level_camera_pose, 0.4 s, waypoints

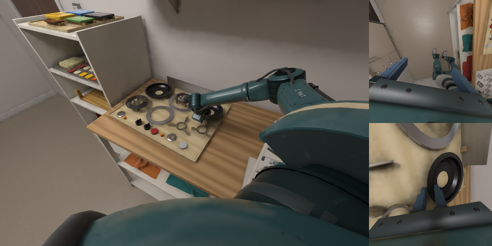R 111 528 573, 31 81 50, 43 -59 69, 20. L -413 71 0, 0 100 0, 83 0 56, 110. Base. Head -34 46. Camera 564, 0 72 70, 100 0 0
R528632393531581550543441569020 L397518250500600500583500556110 B500500500 E500500

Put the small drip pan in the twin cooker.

R528633393531581550543441569020
